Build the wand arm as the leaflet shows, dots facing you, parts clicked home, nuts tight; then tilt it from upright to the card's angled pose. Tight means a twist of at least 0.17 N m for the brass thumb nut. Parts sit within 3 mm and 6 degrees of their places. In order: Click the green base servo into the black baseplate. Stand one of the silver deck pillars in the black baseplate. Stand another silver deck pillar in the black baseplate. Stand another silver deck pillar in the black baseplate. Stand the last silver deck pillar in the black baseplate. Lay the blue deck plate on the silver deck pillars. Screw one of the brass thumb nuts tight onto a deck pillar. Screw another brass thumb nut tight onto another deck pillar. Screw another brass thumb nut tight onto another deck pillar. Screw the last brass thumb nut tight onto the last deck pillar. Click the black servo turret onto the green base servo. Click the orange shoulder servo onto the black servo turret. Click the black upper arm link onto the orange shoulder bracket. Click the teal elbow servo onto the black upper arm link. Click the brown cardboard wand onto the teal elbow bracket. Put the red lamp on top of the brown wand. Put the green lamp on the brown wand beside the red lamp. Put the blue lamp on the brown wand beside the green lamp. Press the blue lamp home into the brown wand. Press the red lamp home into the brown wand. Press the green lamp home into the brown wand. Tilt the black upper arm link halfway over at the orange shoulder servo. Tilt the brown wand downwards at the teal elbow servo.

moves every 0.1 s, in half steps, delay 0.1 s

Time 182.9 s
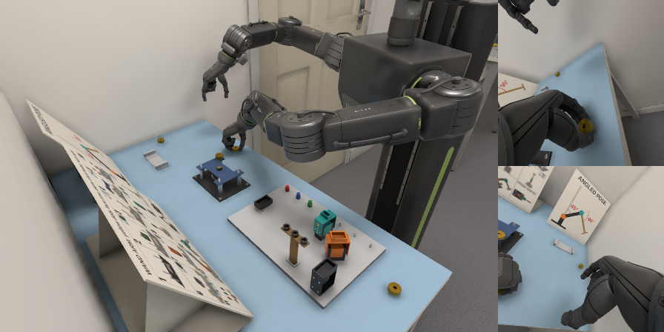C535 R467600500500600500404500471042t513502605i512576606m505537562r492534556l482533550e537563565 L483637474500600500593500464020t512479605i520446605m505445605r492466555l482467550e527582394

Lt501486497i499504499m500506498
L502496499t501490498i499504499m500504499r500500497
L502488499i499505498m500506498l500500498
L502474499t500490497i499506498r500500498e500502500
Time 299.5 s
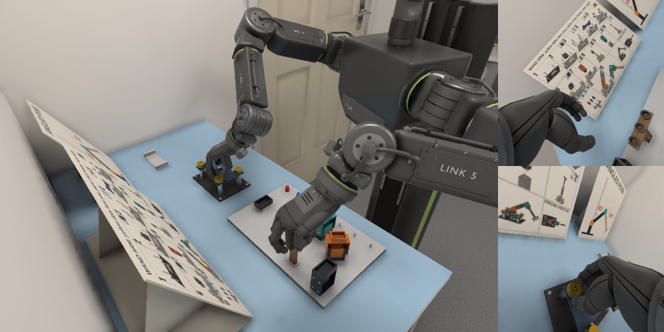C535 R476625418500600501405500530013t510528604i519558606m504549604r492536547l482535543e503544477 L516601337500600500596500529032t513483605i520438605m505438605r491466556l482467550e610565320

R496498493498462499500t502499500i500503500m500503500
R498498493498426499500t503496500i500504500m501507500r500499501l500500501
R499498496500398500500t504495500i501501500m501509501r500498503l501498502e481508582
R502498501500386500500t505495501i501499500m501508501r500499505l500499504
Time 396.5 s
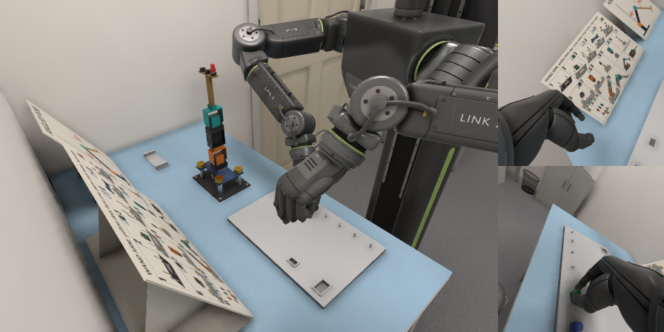C535 R535633399500600500515500401000t513530604i513548605m505536560r492534553l482533548e498554480 L516585337500600500596500529014t513479605i513442605m506464562r492466556l482467550e610545320

R501484502r500500498e498498508
R501476502e497496510
R501466502t501507498m500500498r500500498l500501498e497488510
R501454502
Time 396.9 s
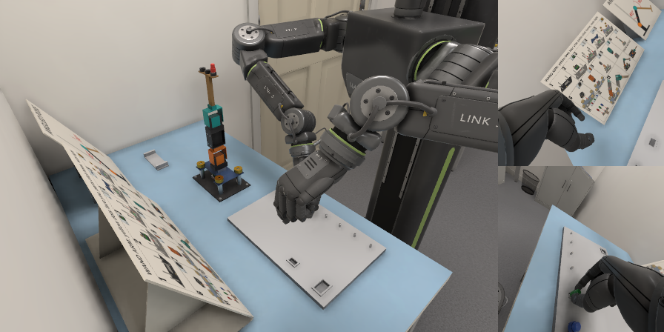C535 R535631399500600500515500401000t512530604i514548606m505537558r492534551l482533546e498554481 L516585337500600500596500529014t513479605i513442605m506464562r492466556l482467550e610545320

R501436502
R499416502m500501498r500501499
R499394502500502500500
R497376503500506500500
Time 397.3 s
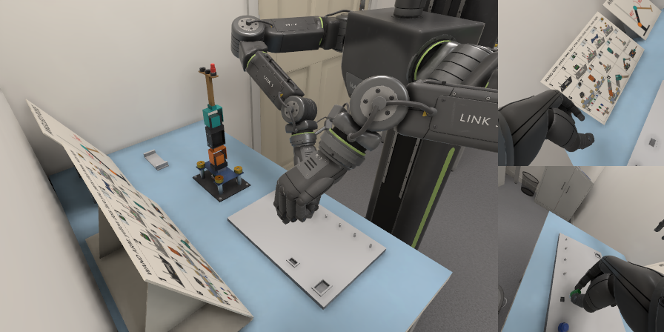C535 R535622399500600500515500401000t512530604i514548606m505537556r492534550l482534545e498548482 L516585337500600500596500529014t513479605i513442605m506464562r492466556l482467550e610545320

R495364505500510500500e519392522
R492356508500512500500
R489354509500514500500
R487354511500514500500
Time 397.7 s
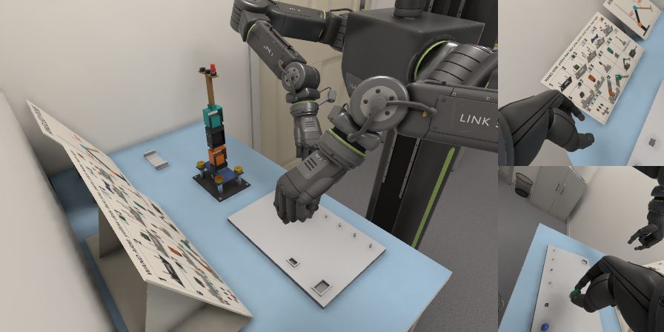C535 R534601399500600500511500401000t512530604i514548606m505538555r492535549l482534545e500532486 L516585337500600500596500529014t513479605i513442605m506464562r492466556l482467550e610545320

R482356514500516500500
R475356516500516500500
R469358520501516498500e526446549
R464360523501516498500
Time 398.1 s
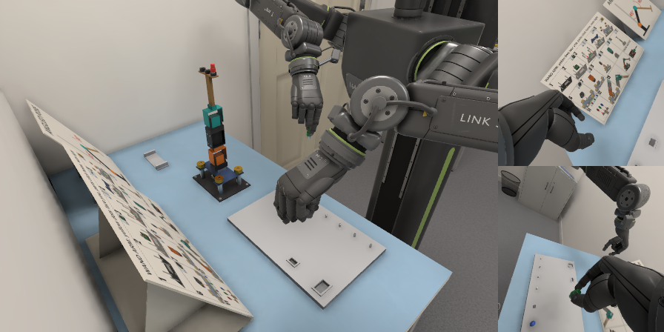C535 R531578401500600500502500400000t512530604i514548606m505538555r492535549l482534545e504519493 L516585337500600500596500529014t513479605i513442605m506464562r492466556l482467550e610545320

R458362525501516498500
R450366530500516500500
R440372535500516500500
R430380541500516500500e516478538
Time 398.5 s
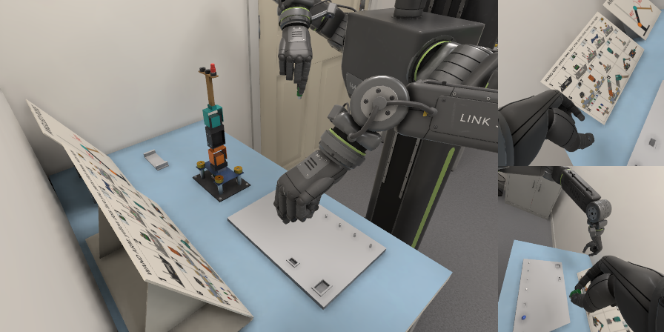C535 R524555404501600500493500400000t512530604i514548606m505538555r492535549l482534545e508512501 L516585337500600500596500529014t513479605i513442605m506464562r492466556l482467550e610545320

R418392548500516500500e516480538
R406404553500516500500e518482538
R396422560500516500500t503507498r500501499e511494536
R387442564500516500500e503506532
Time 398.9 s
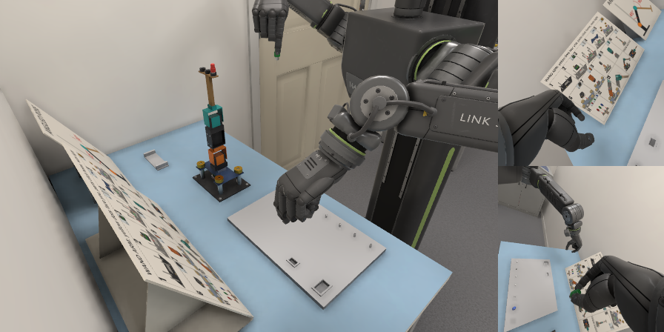C535 R511537411501600499484500401000t512530604i514548606m505538555r492535549l482534545e511509508 L516585337500600500596500529014t513479605i513442605m506464562r492466556l482467550e610545320

R379466568499516502500e495516532
R375494569499518502500
R377522567501518502500
R384550565501518502500t500507498
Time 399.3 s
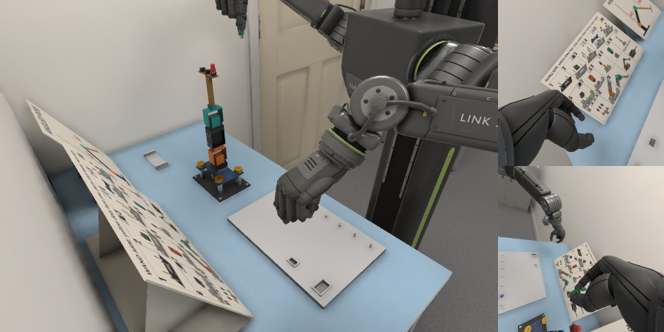C535 R492530421501600499475499403000t514530604i514548606m505538555r492536549l482534545e511511514 L516585337500600500596500529014t513479605i513442605m506464562r492466556l482467550e610545320

R404568554502516501500
R433572539499514502500 L501498502
R462564523500510500500e494526521
R487550511
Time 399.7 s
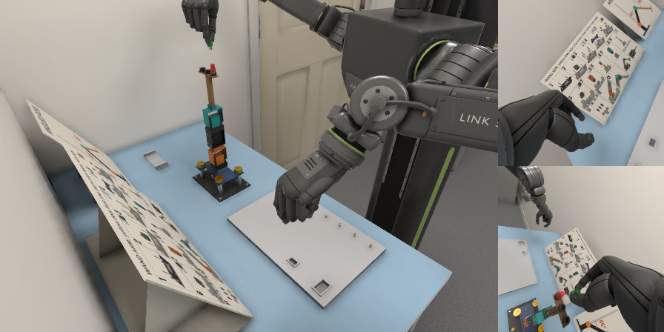C535 R475539430501600499466500406000t513530604i514548606m505538555r492536549l482534545e508518519 L516585337500600500596500529014t513479605i513442605m506464562r492466556l482467550e610545320

R496534505
R501524502
R501516502
hold
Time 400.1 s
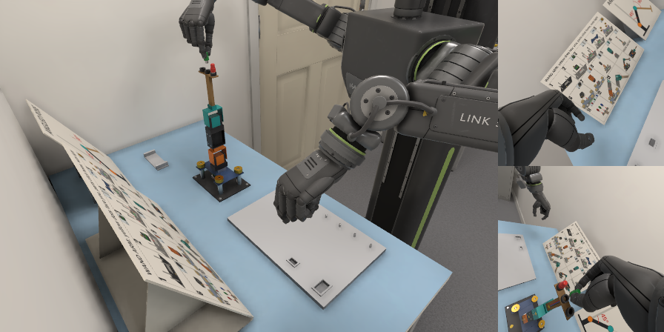C535 R473546431501600499464500407000t513530604i514548606m505538555r492536549l482534545e508520521 L516585337500600500596500529014t513479605i513442605m506464562r492466556l482467550e610545320

hold
hold
hold
R501502502498502499500
R501504502496502499500
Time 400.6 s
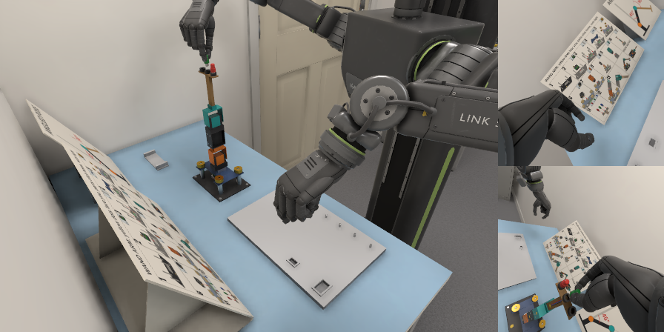C535 R473547431501600499464500407000t513530604i514548606m505538555r492536549l482534545e507521521 L516585337500600500596500529014t513479605i513442605m506464562r492466556l482467550e610545320

R503508503
R503510503
R501512502
R501514502
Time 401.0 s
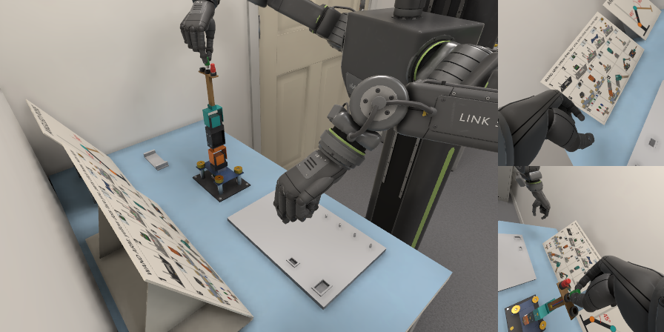C535 R474548431502600498463498407000t513530604i514548606m505538555r492536549l482534545e507522522 L516585337500600500596500529014t513479605i513442605m506464562r492466556l482467550e610545320

R501514502
R501514502
hold
Rt499507498i501492497
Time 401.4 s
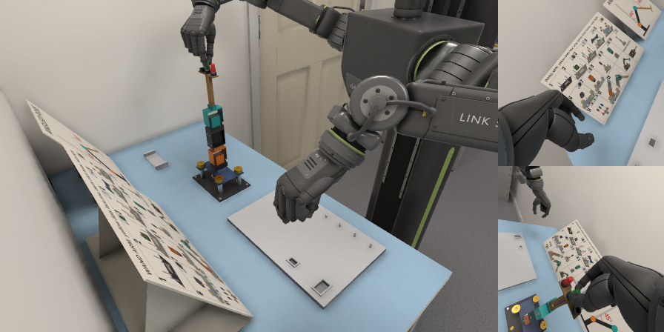C535 R473551431501600498463498407000t513530604i514548606m505538555r492536549l482534545e507523522 L516585337500600500596500529014t513479605i513442605m506464562r492466556l482467550e610545320

hold
hold
Rt500503499i500496499
Rt501500500i500501500
